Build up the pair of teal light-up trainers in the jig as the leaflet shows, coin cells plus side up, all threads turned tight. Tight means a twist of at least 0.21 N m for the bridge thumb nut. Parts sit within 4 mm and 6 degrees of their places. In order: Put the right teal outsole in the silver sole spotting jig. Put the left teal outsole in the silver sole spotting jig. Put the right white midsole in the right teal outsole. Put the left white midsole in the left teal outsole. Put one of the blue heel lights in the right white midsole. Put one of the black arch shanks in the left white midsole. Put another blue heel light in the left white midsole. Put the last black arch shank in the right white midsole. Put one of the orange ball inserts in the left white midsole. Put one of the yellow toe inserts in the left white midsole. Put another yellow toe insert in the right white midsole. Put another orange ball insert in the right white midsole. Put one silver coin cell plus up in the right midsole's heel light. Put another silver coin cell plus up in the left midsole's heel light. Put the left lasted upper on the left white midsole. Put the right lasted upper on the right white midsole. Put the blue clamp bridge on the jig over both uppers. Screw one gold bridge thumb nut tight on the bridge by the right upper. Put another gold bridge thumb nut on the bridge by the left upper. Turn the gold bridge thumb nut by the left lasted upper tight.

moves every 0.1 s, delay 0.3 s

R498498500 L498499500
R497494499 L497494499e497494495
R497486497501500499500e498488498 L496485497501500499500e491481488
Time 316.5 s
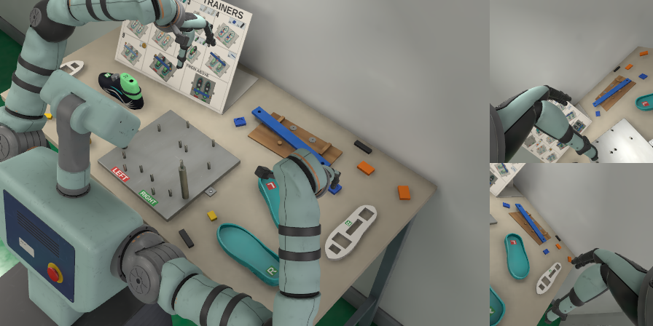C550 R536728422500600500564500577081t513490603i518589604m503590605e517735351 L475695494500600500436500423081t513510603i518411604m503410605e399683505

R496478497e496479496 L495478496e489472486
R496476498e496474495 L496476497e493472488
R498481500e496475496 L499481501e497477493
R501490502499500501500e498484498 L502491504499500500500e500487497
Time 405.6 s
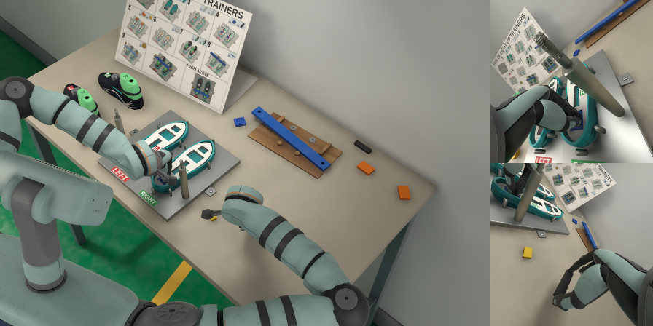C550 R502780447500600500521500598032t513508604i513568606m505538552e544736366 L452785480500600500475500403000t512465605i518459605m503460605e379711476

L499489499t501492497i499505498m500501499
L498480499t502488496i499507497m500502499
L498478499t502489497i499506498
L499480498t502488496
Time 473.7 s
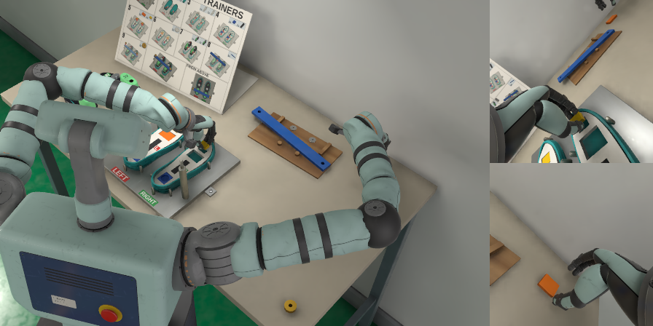C550 R584780494500600500573500569048t513509605i518570605m503569605e562724403 L475780505500600500431500428012t513473604i518449605m503448605e386721499

hold
R497507500t500501500i500499500m500499500 L499503499501501500500
R496515502m501500500 L499507499
R496519502500499500500t500505500i500496500m500498500 L498508499
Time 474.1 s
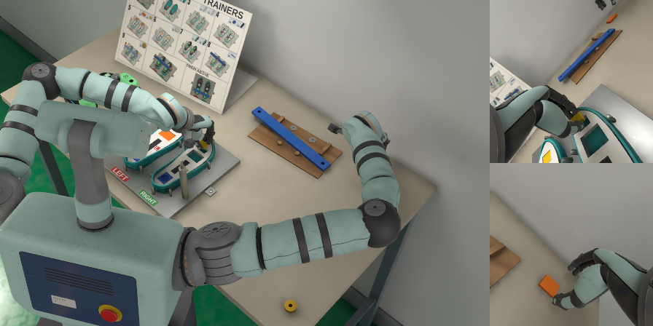C550 R583780494500600500573500569048t513509605i518570605m503569605e562724403 L475780505500600500431500428012t513473604i518449605m503448605e385721499

R497519501t500502500i500498500 L498506500
R498517500m500499500 L499503499
R498512499t500505499i500496500m500497500
R498506499t500501500i500499500m500499500
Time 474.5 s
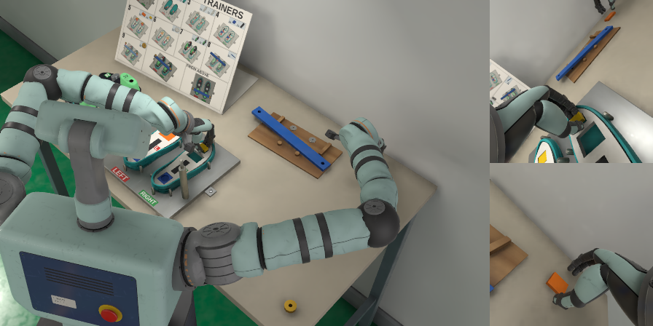C550 R582789495500600500572501569044t513512605i518567605m503568605e563727405 L475784505500600501430501429012t513473604i518449605m503448605e385723500

Rt500505500i500496500m500498500
Rt500499500i500501500
hold
R499496499i500501500 Lt501492498i500505498m500503499
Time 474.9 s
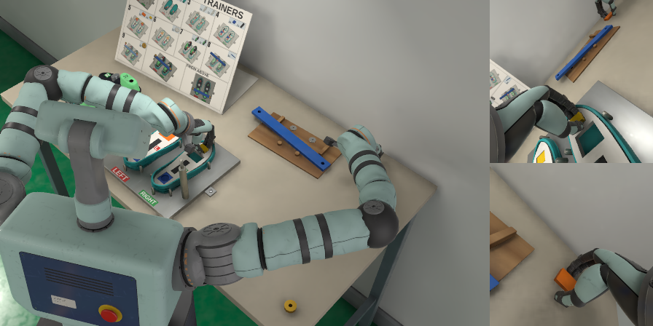C550 R582793495500600500572500569038t513515605i518565605m503566605e563729406 L475784505500600501430501429012t512473604i518449605m503448605e386724500

R499489499 Lt500497499i500502499m500501499
R499480500 Lt500501500i500499500m500499500
R499469500 Lt500502500i500499500m500499500
R499462499 Lt500502500i500498500m500498500
R499470499 Lt500503500i500498500m500498500
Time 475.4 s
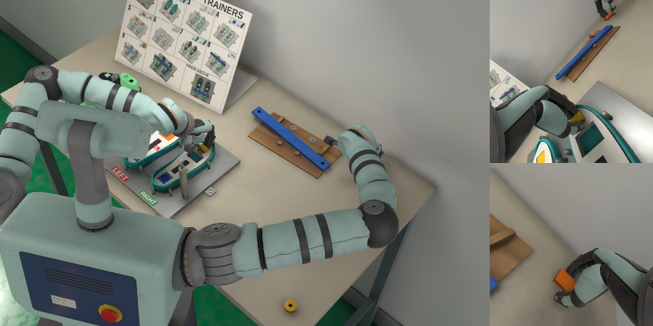C550 R582790495500600500572500569040t513513604i518566605m503565605e563727405 L475784505500600500430501429013t512473604i518449605m503448605e386724500

R499484500 L498498499t500506500i500494500m500495500
R500499500 L499489500t501506500i500494500
R499508500 L497479501t501504500i499494500
R499507499 L485473506499501500500t501501500i500499500m500499500
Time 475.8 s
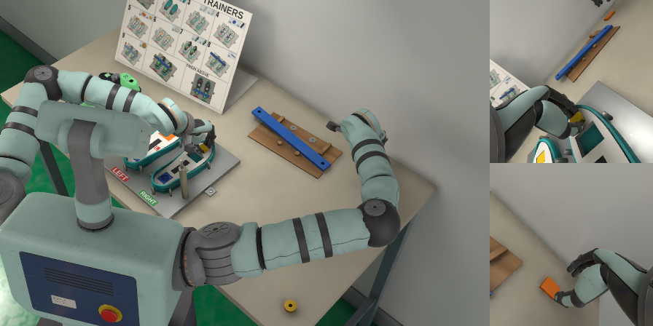C550 R582777495500600500572500569040t513513604i518566605m503565605e562724404 L475784505500600500430501429017t512475604i518446605m503445605e385724500

L471471513499502499500i500501500
L458478520499503498500t500499500
L449487525498503499500
L446491527498503499500
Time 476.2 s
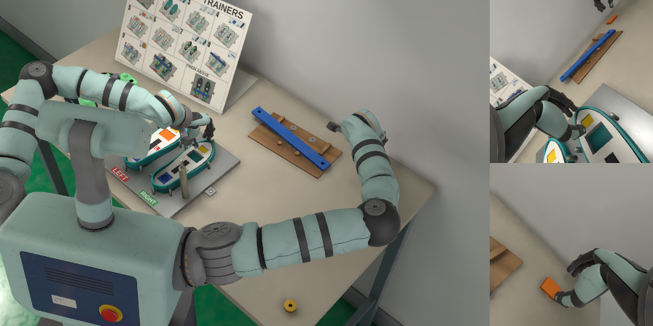C550 R583780495500600500572501569040t513513604i518566605m503565605e562725404 L471775507501600500429500429026t513480604i518441605m503442606e377718499

L447492527498503499500
L447491526498502499500
L447491526499502499500e459502484
L447491526499503499500e465500483
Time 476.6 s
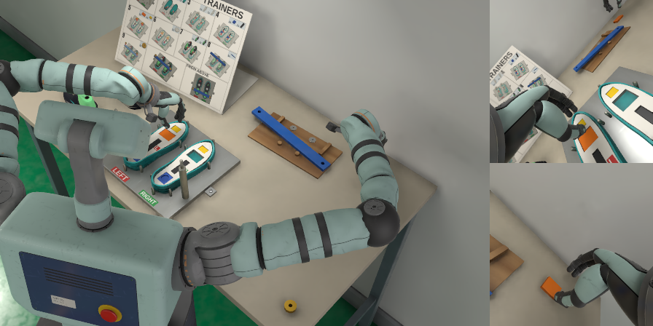C550 R582780495500600500572500569040t513513604i518566605m503565605e562725404 L449769518503600498426501433025t513479604i518442605m503442606e353719496

L447491526498503499500e468504483
L447491527498503499500e474506485
L447492527498503500500
L447491527499503500500
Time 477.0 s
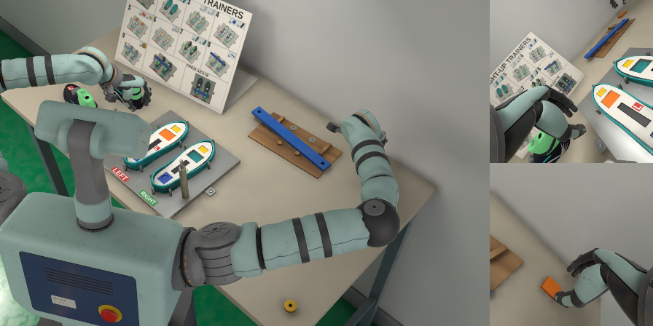C550 R582780495500600500572500569040t513513604i518566605m503565605e562725404 L426766530505600495423501436025t513479604i518442605m503442606e335720488

L449492526499503499500
L453498523499502499500
L460505519499502500500
L475512512
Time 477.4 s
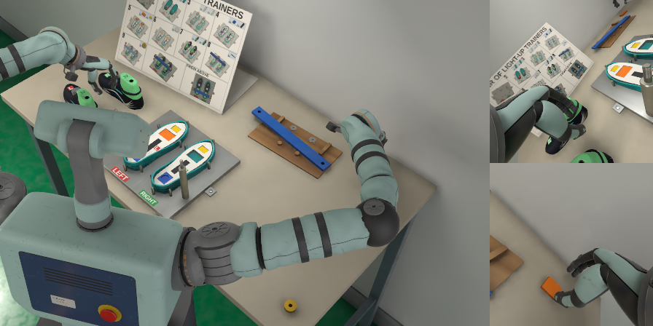C550 R582780495500600500572500569040t513513604i518566605m503565605e562725404 L403762543506599492421500439025t513479604i518442605m503442606e327723482

L490515504
L498509500500500500500
hold
hold
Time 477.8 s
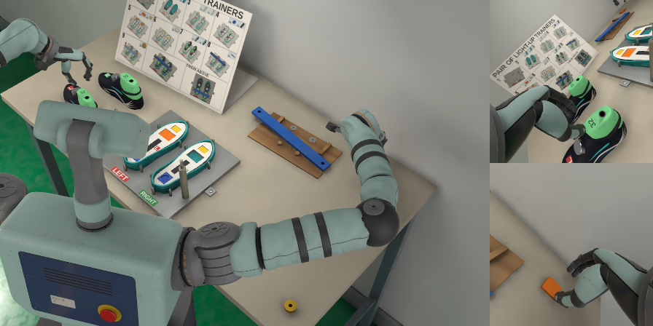C550 R582780495500600500572500569040t513513604i518566605m503565605e562725404 L389766550507599490419500441025t513479604i518442605m503442606e325726481

hold
hold
L500499499
R500499499
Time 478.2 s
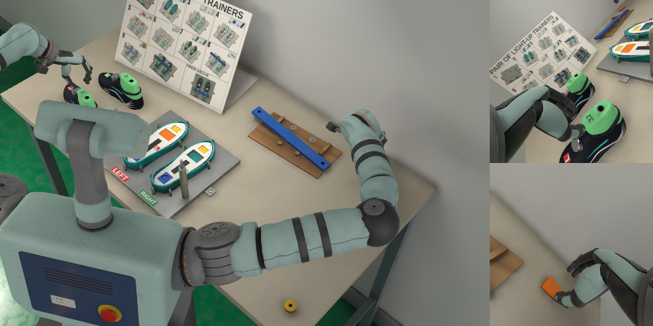C550 R582780495500600500572500569040t513513604i518566605m503565605e562725404 L389768550507599490419500442025t513479604i518442605m503442606e325726481

L500499498
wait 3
R499506499
R499515498
R500520498e499503505
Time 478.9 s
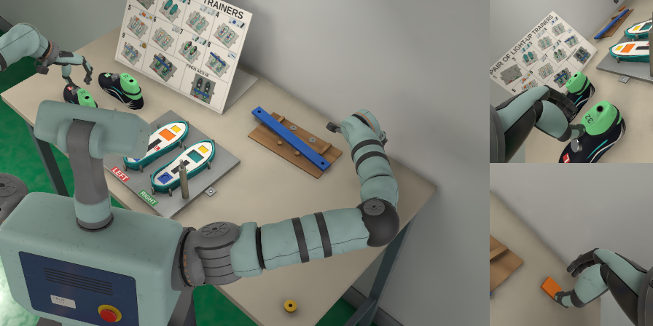C550 R582780495500600500572500569040t513513604i518566605m503565605e562725404 L389768550507599490419500442025t513479604i518442605m503442606e325726481

R500520499e500504507 L500498499
R499516499e501507504
R499512499
R499506499
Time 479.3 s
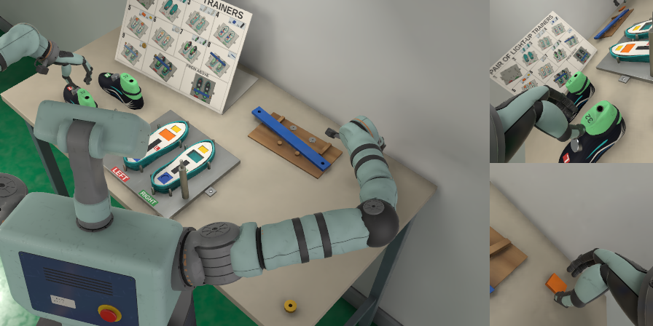C550 R582788495500600500572500569040t513513604i518566605m503565605e563727406 L389768550507599490419500441025t513479604i518442605m503442606e325726481

R500501499
hold
hold
R499498499t500503500i500497500m500498500
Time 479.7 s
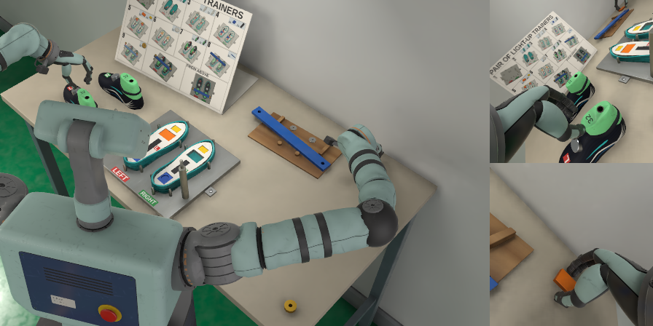C550 R582792495500600500572500569040t513513604i518566605m503565605e563728406 L389768550507599490419500441025t513479604i518442605m503442606e325726481

Rt500505500i500495500m500495500
Ri500495500
Rt500504500i500495500m500495500
Rt500504500i500495500m500495500
Ri500495500m500495500
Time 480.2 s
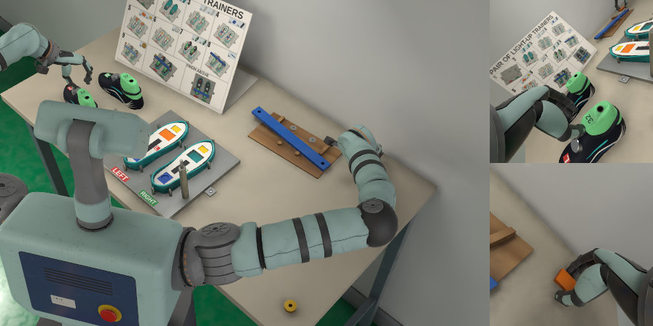C550 R582792495500600500572500569033t513517604i518561605m503562605e563728406 L389768550507599490419500441025t513479604i518442605m503442606e325726481

Rt500504500i500495500m500495500
Rt500499500i500495500m500495500
Rt500502500i500499500m500500499
R499497499t500507499i500497499m500500499
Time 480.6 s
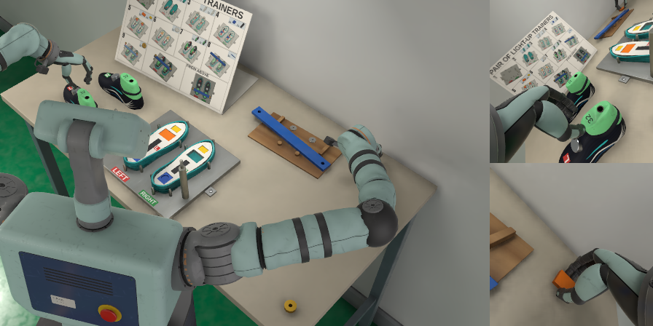C550 R582792495500600500572500569025t513519605i518556605m503557605e563728406 L389768550507599490419500441025t513479604i518442605m503442606e325726481

R499488499t501512497i500496498m500499499
R495479499t501512497i500494498
R479477500t501511497i500492498m500496499
R462478500m500495499
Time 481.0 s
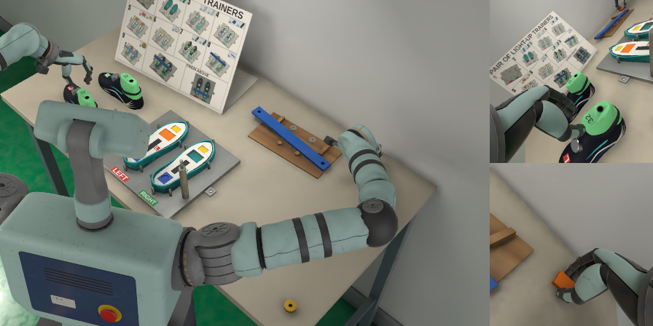C550 R582791495500600500572500569023t513521604i518556605m503556605e563727406 L389768550507599490419500441025t513479604i518442605m503442606e325726481

R450484501t500509498i499492498
R443490501t500510498
R440492502500499500500
R440493502
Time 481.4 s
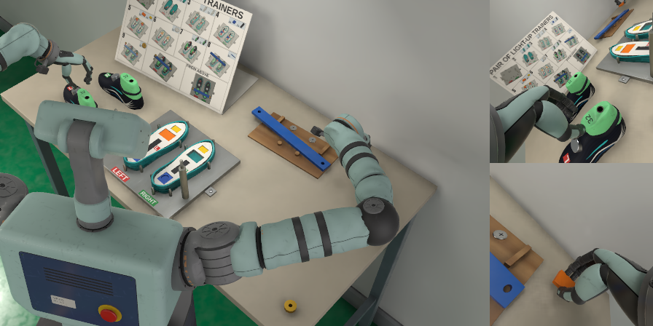C550 R567782496500600500572500569022t513521604i518555605m503556605e562725406 L389768550507599490419500441025t513479604i518442605m503442606e325726481

R440493501e494500529
R440493501e490498535
R440493501
R440493502500499500500
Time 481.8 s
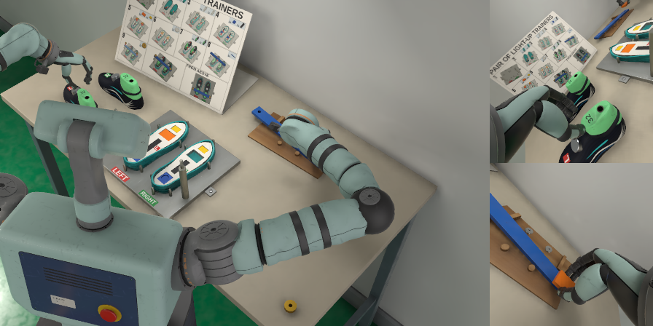C550 R541780497500600501572499570022t513521604i517555605m503555605e561725414 L389768550507599490419500441025t513479604i518442605m503442606e325726481

R440493502
R441492501499499501500
R441493500499499501500
R441493501
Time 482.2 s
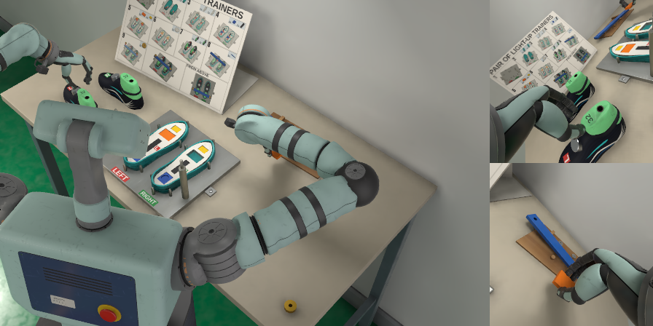C550 R515777498501600501571499570022t513521604i517555605m503555605e554724432 L389768550507599490419500441025t513479604i518442605m503442606e325726481

R441492501500499500500
R442493501
R448500500
R456506500500499501500
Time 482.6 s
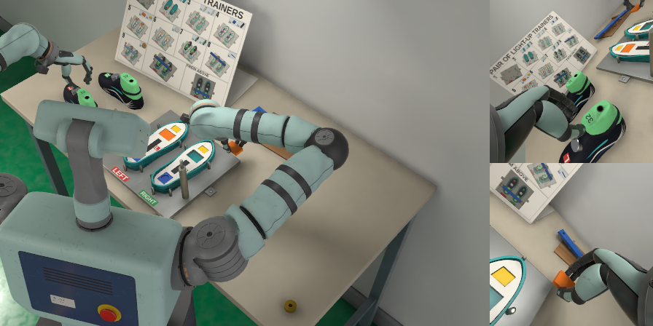C550 R488774499501600500570500571022t513521604i517555605m503555605e538718450 L389768550507599490419500441025t513479604i518442605m503442606e325726481

R474511500
R491514499
R499509499
hold
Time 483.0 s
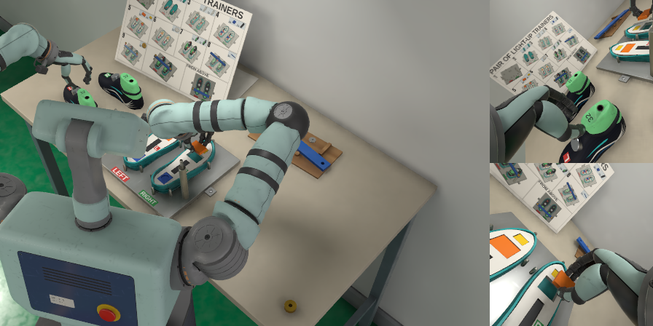C550 R469777500501600500570500572022t513521604i517555605m503555605e522715461 L388768550507599490419500441025t513479604i518442605m503442606e325726481

R501499498
R500499498
hold
R501503499500501500500
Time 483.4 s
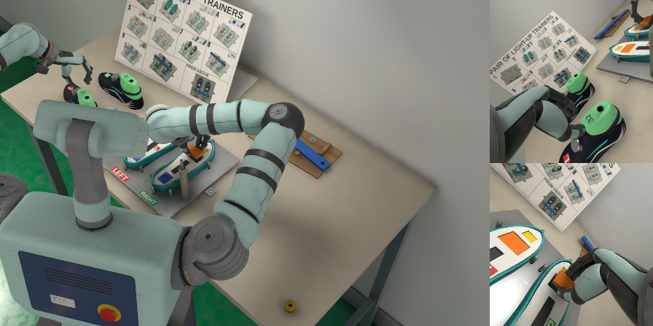C550 R469780500500600500570500572022t513521604i517555605m503555605e521717462 L389768550507599490419500442025t513479604i518442605m503442606e325726481

R502507499e499510503
R502507499e502511502
R501505499e500508502
R501502498e500505501
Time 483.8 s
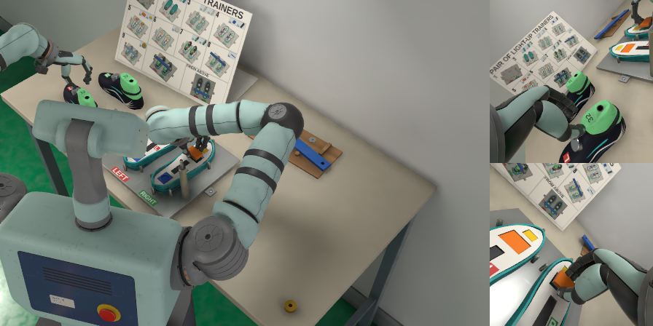C550 R469782500500600500570500571022t513521604i517555605m503555605e521719463 L388768550507599490419500441025t513479604i518442605m503442606e325726481

Re500505501
hold
hold
Rt501508498i500495499m500497499
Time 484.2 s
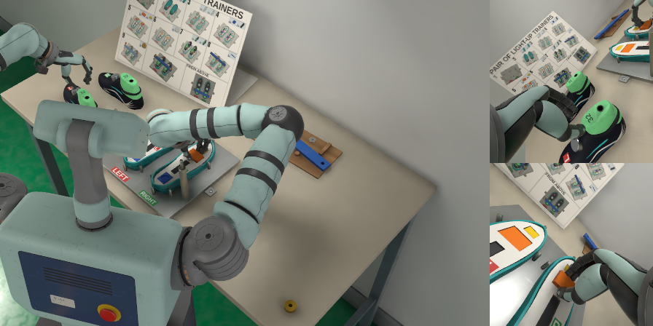C550 R469784500500600500570500571022t513521604i517555605m503555605e522720463 L388768550507599490419500441025t513479604i518442605m503442606e325726481

Rt500503500i500498500m500499500
Rt500499500i500501500m500501500
Rt500499500i500502500m500502500
Rt500498500i500502500m500502500
R500498499t500498500i500503500m500503500
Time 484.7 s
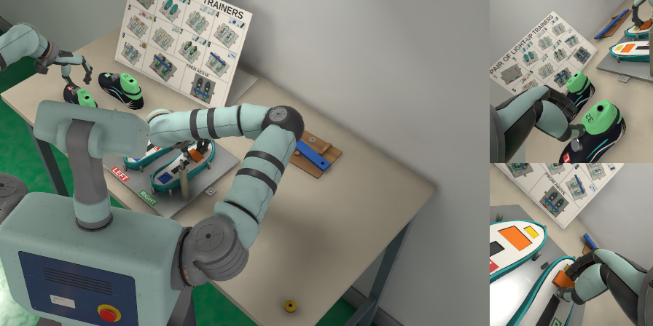C550 R469784500500600500570500571023t513520605i518555605m503556605e522721463 L388768550507599490419500441025t513479604i518442605m503442606e325726481

R500492499t500495500i500506500m500505500
R501483499t500496500i500506500
R501474498t500498500i500504500
R500470498
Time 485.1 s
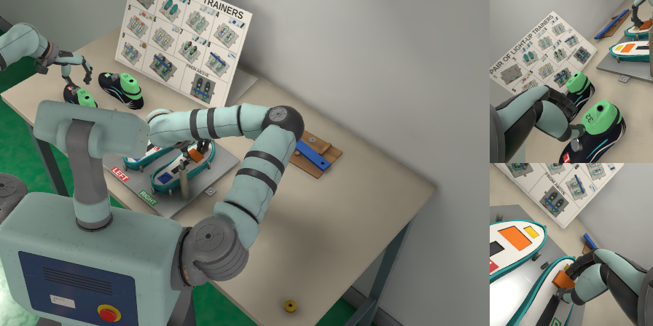C550 R469783500500600500570500571028t513518605i518558605m503559605e522720463 L388768550507599490419500441025t513479604i518442605m503442606e325726481

R500474499
R501482499
R501491499
hold
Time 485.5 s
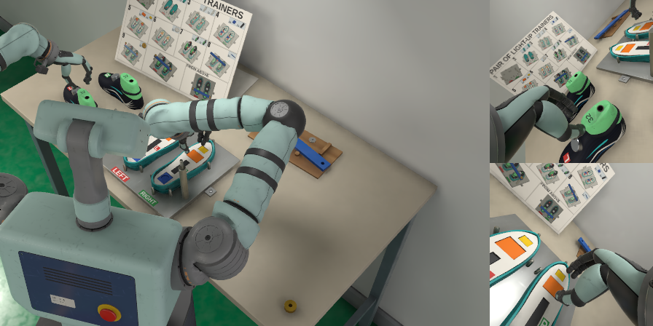C550 R469773500500600500570500571035t513515605i518563605m503562605e522712460 L388768550507599490419500441025t513479604i518442605m503442606e325726481

hold
hold
hold
R501498498
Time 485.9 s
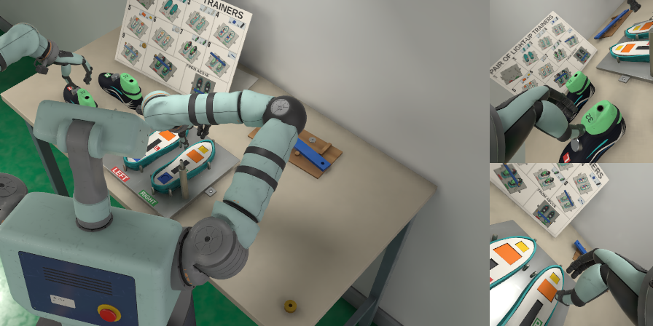C550 R469769500500600500570500571035t513515605i518563605m503562605e522710459 L388768550507599490419500441025t513479604i518442605m503442606e325726481

R502498498
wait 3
Ri500501500
Rt500494501i499508501m500492496
Rt500485501i497517501m501482483
Rt500478499i496522499m502476467
Rt500479498i496518498m502483463
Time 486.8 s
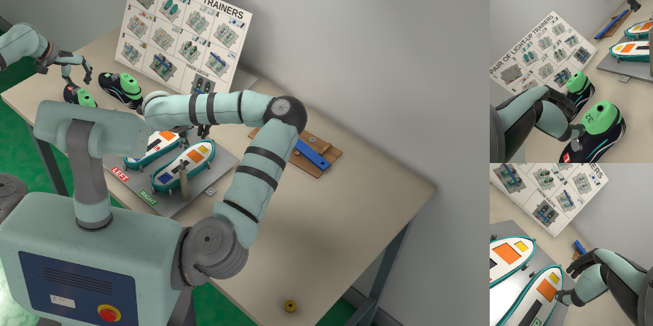C550 R469769500500600500570500571035t513515605i518563605m503562605e522710459 L388768550507599490419500441025t513479604i518442605m503442606e325726481

Ri498510497m501493475
Rm500498489
Rm500500496
hold
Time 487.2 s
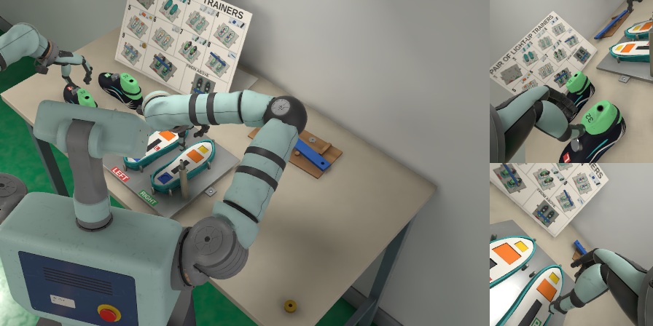C550 R469769500500600500570500571057t512493604i513587605m505537569e522710459 L388768550507599490419500441025t513479604i518442605m503442606e325726481

Rm500500499
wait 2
R509500501500504500500t500507501i499498500 Lt500503500i500498500m500498500
R519500503500509500500t500510499i499493497 Lt500508500i500492500m500492500
R531500506500513500500t500514494i500489491e513505494 Lt500513500i500487500m500487500
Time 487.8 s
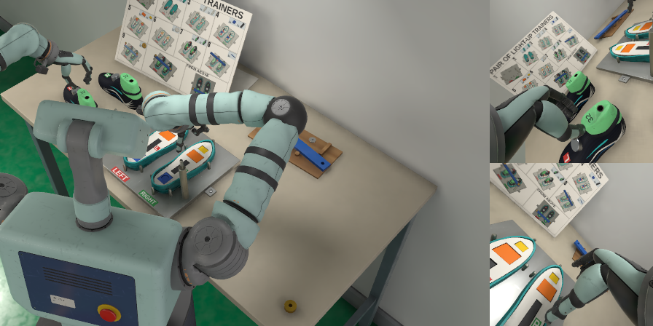C550 R469769500500600500570500571059t513489603i513585605m505537563e522710459 L388768550507599490419500441025t513479604i518442605m503442606e325726481

R541501508500517500500t500513488i500491489 Lt500517500i500483500m500484500
R548502510501521500500t500511488i500492488
R551503511501522499500t501511492i501491493
R552502511500523499500t501511496i501490496
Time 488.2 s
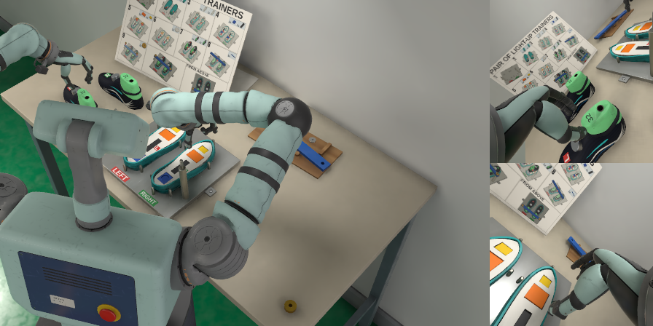C550 R480770502500600499581500559041t513502601i513574601m505537563e528710456 L388768550507599490419500442043t513488604i518433606m503432606e325726481

R552502511500523500500t500505500i500501500e507497492 Lm501499500
R552502511501523500500t500506498i501494498m500500498e506496493
R553501511501523499500t500501500i500496500m501500500
R553501511501523499500
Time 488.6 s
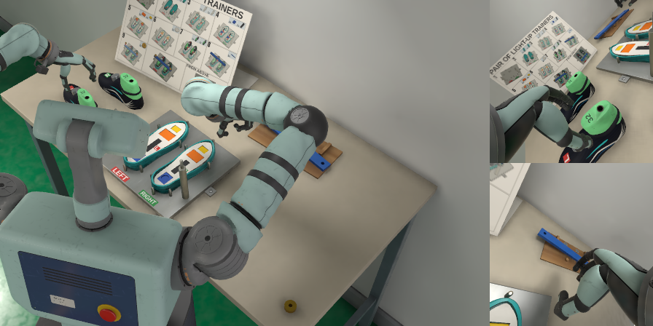C550 R502772507500600499596500528023t514515591i513564592m505537563e534710451 L388768550507599490419500441063t513498604i518423606m503424606e325726481

R552502511500522499500t500501500m500500501
R552502512500522499500t500503499i501495499m500500499
R550503512501522499500t501509497i502490496m500500497
R544509509501519499500t501500500i500499500m499500500
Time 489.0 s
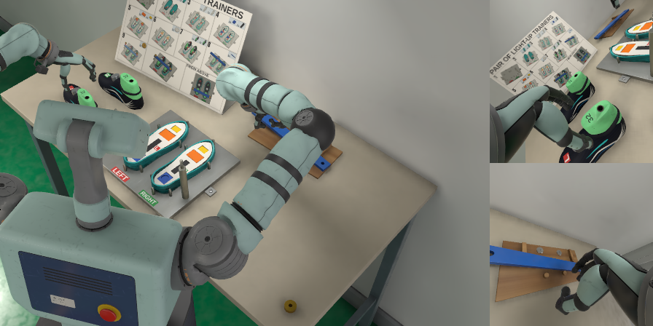C550 R526773513500600500600500493019t514517591i514560592m506537562e536711450 L388768550507599490419500441063t513499604i518423606m504423606e325726481

R534515507501515499500t500498501i499504501m500500501
R519516504501508499500
R506514501501503499500m500500501
R501507499
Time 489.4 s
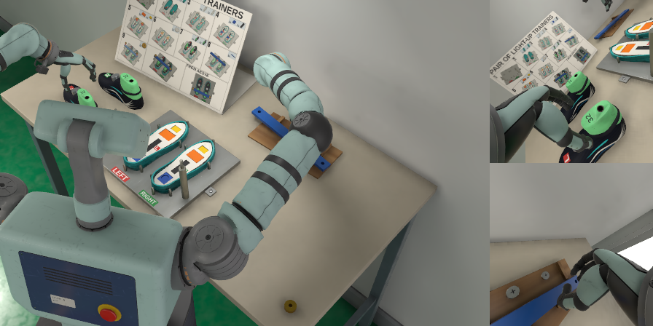C550 R546777518500600499593500463011t514522589i515555590m505537561e534718454 L389768550507599490419500441063t513499604i518423606m504423606e325726481

hold
hold
R500499499
R500501499
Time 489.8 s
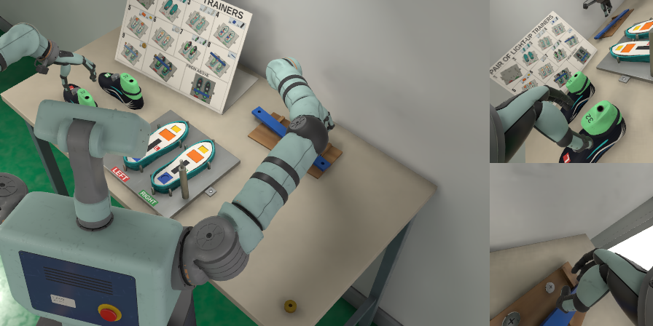C550 R550782519500600500591500458017t514519591i514560591m505537562e534721455 L389768550507599490419500441063t513499604i518423606m504423606e325726481

R499507501
R497514504
R497519504
R499521503
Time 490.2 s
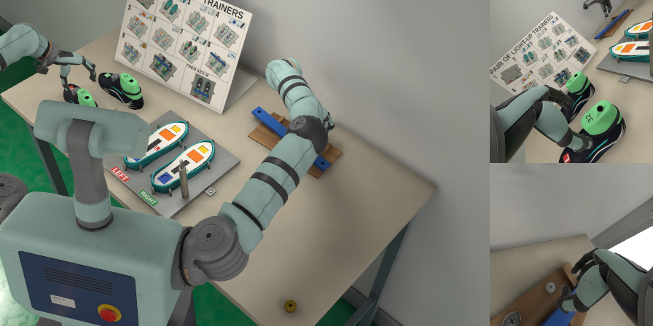C550 R550783519501600500591500458017t514519591i514560591m505537562e533722456 L389768550507599490419500442063t513499604i518423606m504423606e325726481

R500518501
R500513499
R500506498
hold
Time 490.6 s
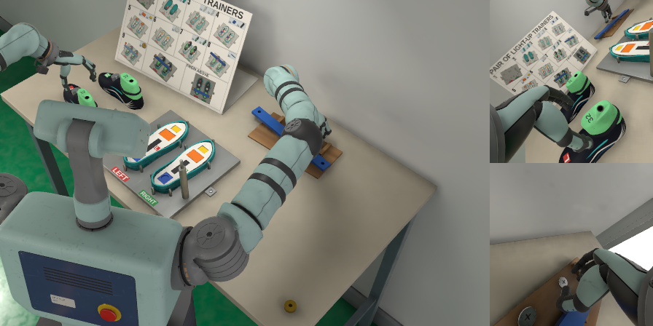C550 R549792521501600500591499458017t514519591i514560591m505537562e531728459 L389768550507599490419500441063t513499604i518423606m504423606e325726481

R500499498
hold
Rt500503500i500498500
Rt501505500i501495500
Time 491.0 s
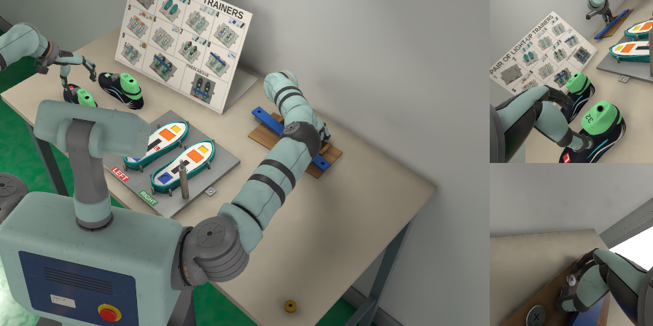C550 R549795521501600500591499458017t514519591i514559591m505537562e531729459 L389768550507599490419500441063t513499604i518423606m504423606e325726481

hold
Ri501495501
Ri500496501
Rt500502500i500495500
Rt500502500i500495500
